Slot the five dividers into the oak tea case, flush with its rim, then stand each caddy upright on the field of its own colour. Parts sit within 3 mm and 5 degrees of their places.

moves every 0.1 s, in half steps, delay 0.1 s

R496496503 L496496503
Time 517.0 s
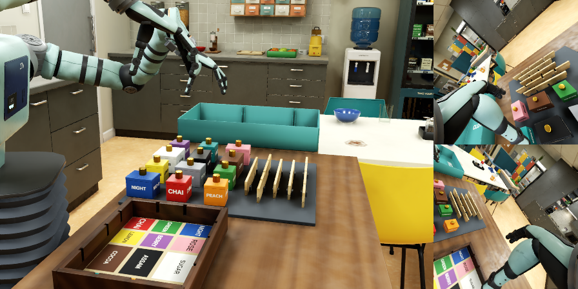C516 R474524440500600500599500514080t513490603i518589604m503590605e401503386 L490551548500600500401500486081t513510603i518411604m503410605e430549594

B502504500
B506513499
B512525499
R502496514 B517536499
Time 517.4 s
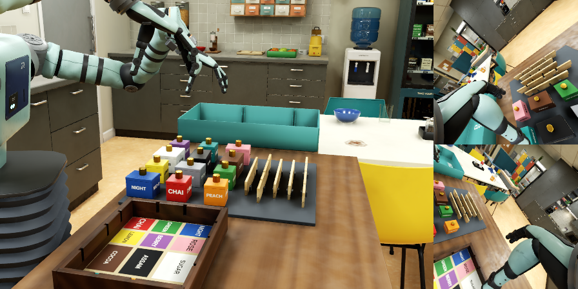C516 R475524442500600501599500514080t513490603i518589604m503590605e402503389 L491550550500600501401500487081t513510603i518411604m503410605e431549596

B522545498
B525551498
B525554498
B524552498
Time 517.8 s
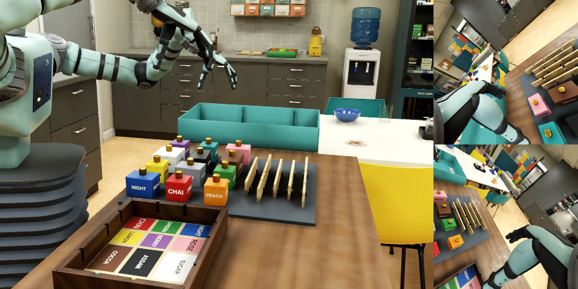C516 R482524466499600500599501513080t513490603i518589604m503590605e409503409 L499551573500600500401500487081t513510603i518411604m503410605e438549616

L493494493 B523548498
B520541498
B515531499
B509519499
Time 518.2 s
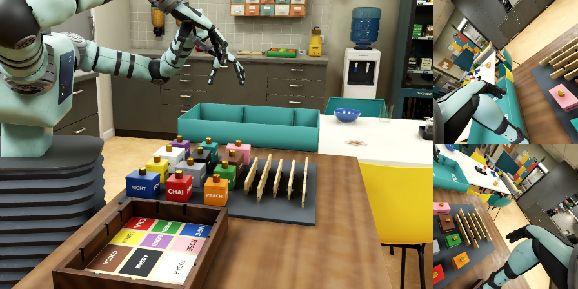C516 R488523486499600500599501513080t513490603i518589604m503590605e414503431 L506551594500600500401500488081t513510603i518411604m503410605e446549638

hold
hold
hold
R498498498
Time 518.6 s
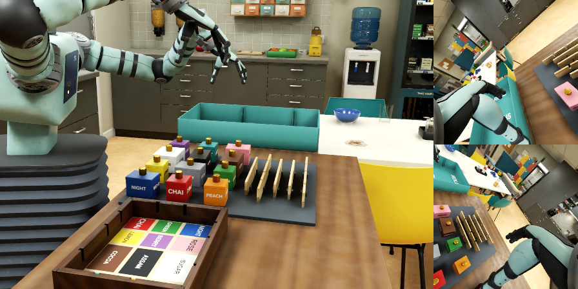C516 R489523488500600500599500512080t513490603i518589604m503590605e415503436 L507550595500600500401500488081t513510603i518411604m503410605e448548643

hold
hold
hold
hold
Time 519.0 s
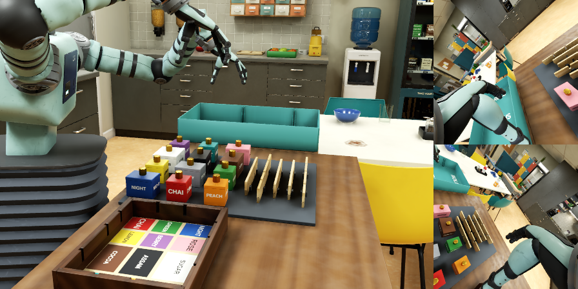C516 R489524489499600500599501512080t513490603i518589604m503590605e416503436 L507551596500600500401500488081t513510603i518411604m503410605e448549643

hold
hold
E497498
E482486
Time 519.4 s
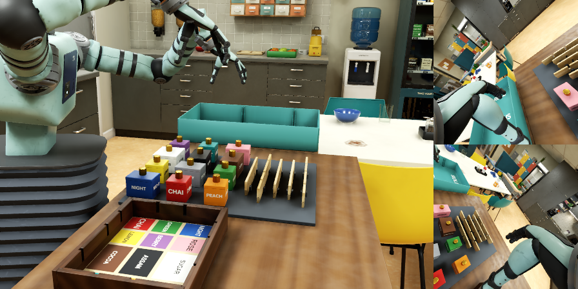C516 R489524488500600500599500512080t513490603i518589604m503590605e415503436 L507550595500600500401500488081t513510603i518411604m503410605e448549643

E459470
E444458
E448461
hold
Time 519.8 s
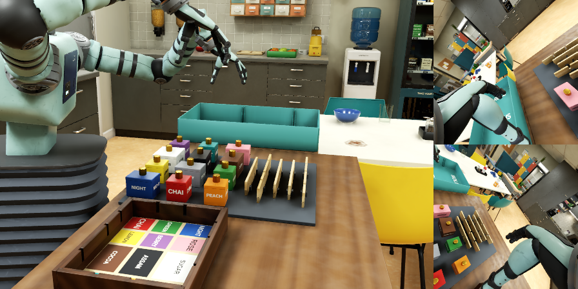C516 R489524488500600500599500512080t513490603i518589604m503590605e416503436 L507551596500600500401500488081t513510603i518411604m503410605e448549643

hold
hold
hold
hold
hold
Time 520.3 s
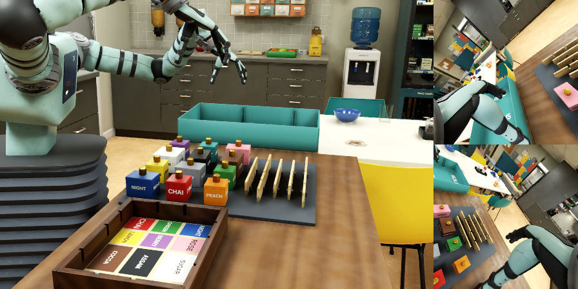C516 R489524488500600500599500512080t513490603i518589604m504590605e416503436 L507551596500600500401500488081t513510603i518411604m503410605e448549643

hold
hold
hold
Ri501500500m501500500
Ri502500500m502500500
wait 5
R500498504
R512506516504502503500
R535524537510508507500e548502517
R558544563513514509500e575500533
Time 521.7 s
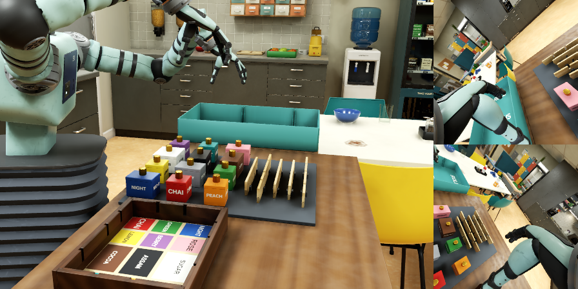C516 R490524489499600501599501512080t513490603i520589604m505590605e418504436 L507550595500600500401500488081t513510603i518411604m503410605e448549643

R575560589511518510500e596492555
R580570606507522510500e604482575
R576572610498524505500e601474594
R564568600492524497500e585468602
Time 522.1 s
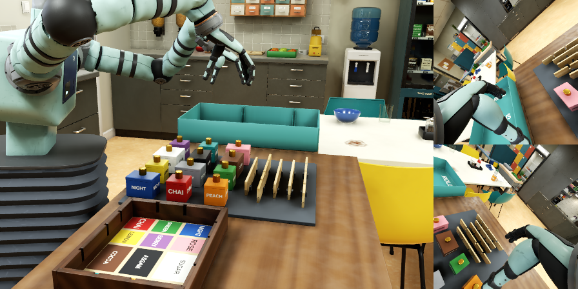C516 R506538507490599510600510499080t513490603i520589604m505590605e437502448 L507551595500600500401500488081t513510603i518411604m503410605e448549643

R553554581489524490500e565464602
R543536559487520486500e545466592
R532520536489512485500e529476571
R517508517493506490500e516486543
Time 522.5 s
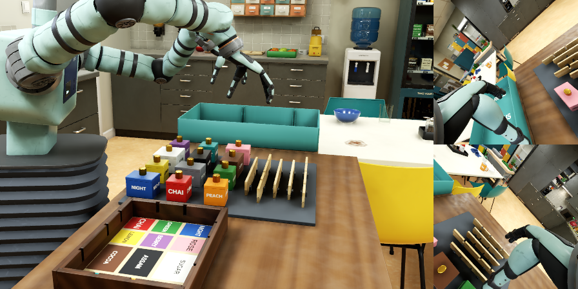C516 R519550525495600503598505481080t513490603i520589604m505590605e451494469 L507551596500600500401500488081t513510603i518411604m503410605e448549643

R504500505e508498516
hold
hold
R498496501
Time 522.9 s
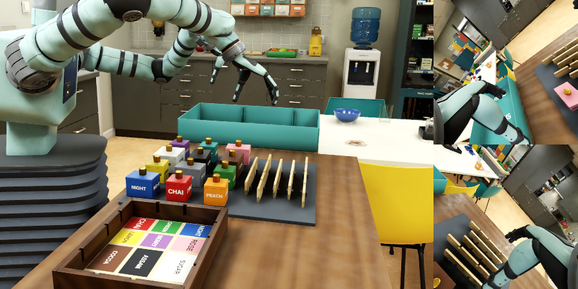C516 R522552527500600500598500478080t513490603i520589604m505590605e453492474 L507551596500600500401500488081t513510603i518411604m503410605e448549643

R499500503t500503501i500493501m500496500
R503514501t500509501i500488501m500491500 L495498504
R505526497t500511501i500486501m500488500 L495496509
R508532498t500512500i500489500m500488500 L495496513
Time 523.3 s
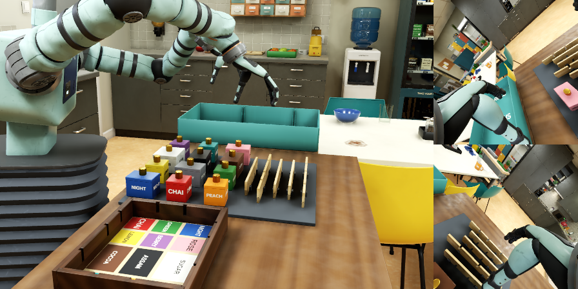C516 R522554527500600500598500478078t513493604i520582605m505586605e453493474 L507551596500600500401500488081t513510603i518411604m503410605e448549643

R508534498t500511500i500489500m500488500 L495498518
R508534498t500511500i500489500m500488500 L494498525
R508532498t500513500i500489500m500488500 L492496530
R508532498t500511500i500488500m500488500 L492496535
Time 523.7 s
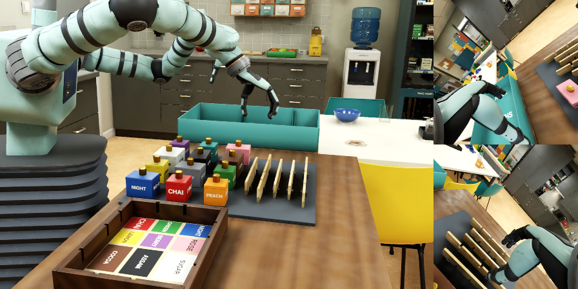C516 R525562526499600500598501478049t513507605i520567606m505570605e456497475 L506551600500600500401500488081t513510603i518411604m503410605e447549646

R508534498t500510500i500489500m500488500 L494496538
R508534498t500510500i500494500m500492500 L493496543
R507532497t500509500i500496500m500494500 L492498544e486512522
R507532497t500504500 L491496546e485514520
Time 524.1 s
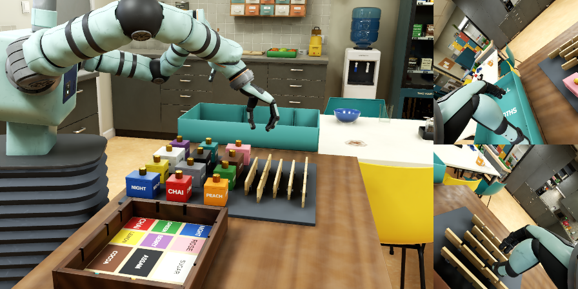C516 R527570526499600500598501478023t513520605i520554606m505556605e458502476 L505550608500600500401500488081t513510603i518411604m503410605e444550652

R505534497t500501499i500498499m500498499 L492496548
R506534499t500501500i500499500m500499500 L492496548
R507534497 L492498548
R505534497 L491498546
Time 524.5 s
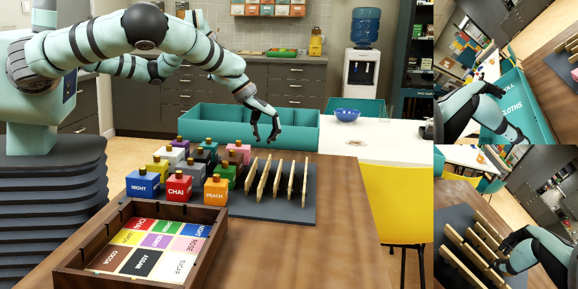C516 R529578525500600500598500478015t513524604i520552605m505553605e460506477 L504550619500600500401500488081t513510603i518411604m503410605e440552658

R504534498t500501500 L492496544
R504534498 L492496539
R502532499 L493498536e487510510
R499526498 L494496534e490510507
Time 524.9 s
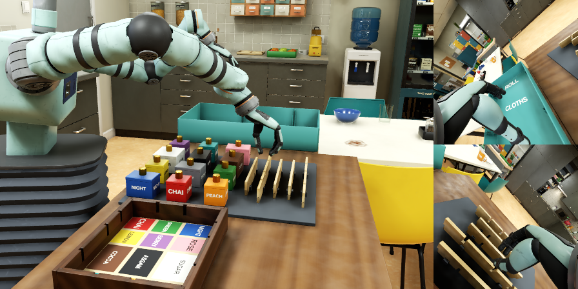C516 R531586525500600500598500478014t513525605i520552606m505553605e462512478 L503551629500600500401500488081t513510603i518411604m503410605e436553663

R499520498 L493496528e493508508
R497514499 L493496523
R498508501 L495496518
R498504501 L496496511
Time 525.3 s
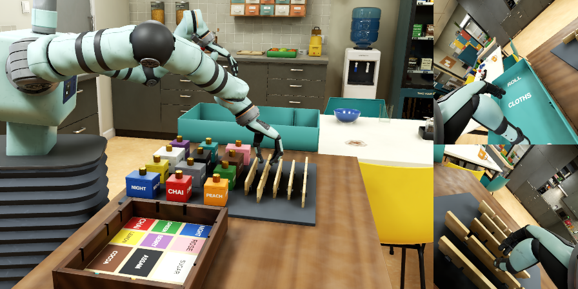C516 R531592525500600500598500478014t513526605i520552606m505553605e463515479 L502550635500600500401500488081t513510603i518411604m503410605e433555666

R497502499 L496498506
hold
R497498499
hold
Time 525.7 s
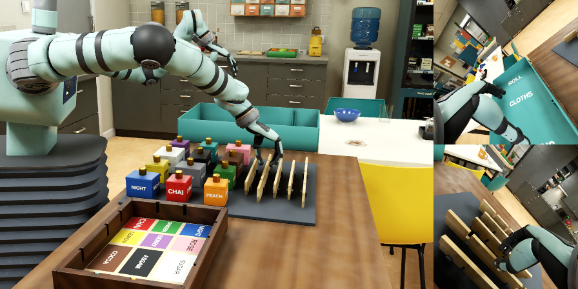C516 R531593525500600500598500478014t513526605i520552606m505553605e464516479 L502551637500600500401500488081t513510603i518411604m503410605e433555667

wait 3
R497496499 L495494498
R496494500
L496494500
R497496499
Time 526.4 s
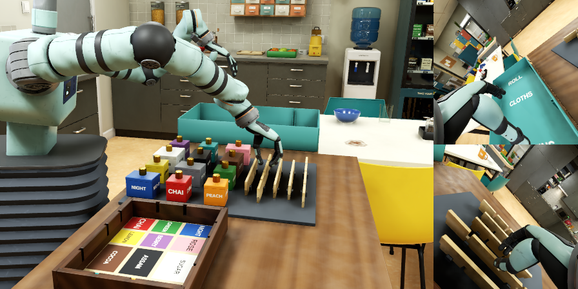C516 R531593525500600500598500478014t513526605i520552606m505553605e463515479 L501550637500600500401500488081t513510603i518411604m503410605e433554667

hold
hold
R497502499
R496508500
R496514500
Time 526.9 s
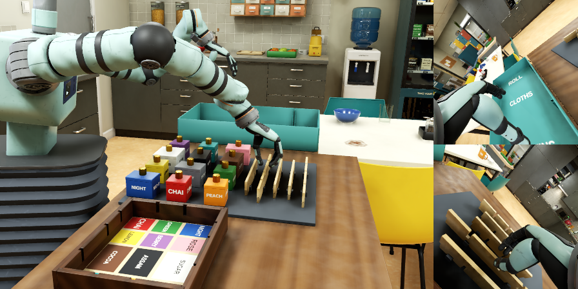C516 R531594525500600500598500478014t513526605i520552606m505553605e463516479 L501550637500600500401500488081t513510603i518411604m503410605e432554667

R496520500
R496518500
R497512499
R497506499
